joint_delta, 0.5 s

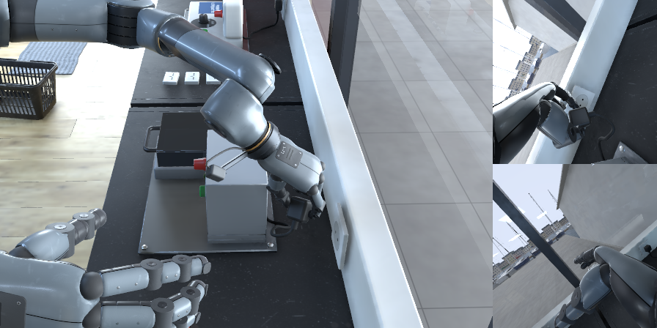R joints -49 69 60 123 -73 30 -119, 467 -362 423, 61 74 -30, 77 -64 1, 96, tips 17 -13 122, 29 106 123, 6 107 125, -18 107 121. L joints 71 39 -63 80 -136 68 -150, 662 32 134, 15 29 -94, -91 40 -2, 17, tips 17 -25 123, 26 -71 125, 6 -45 64, -13 -42 57. Torso joints 746. Camera 543 -705 758, 3 81 -59, 100 -3 1

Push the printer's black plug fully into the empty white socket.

R499500502500500501501500 L598564322591435289432485t508459481i497544477m500500500r500500500
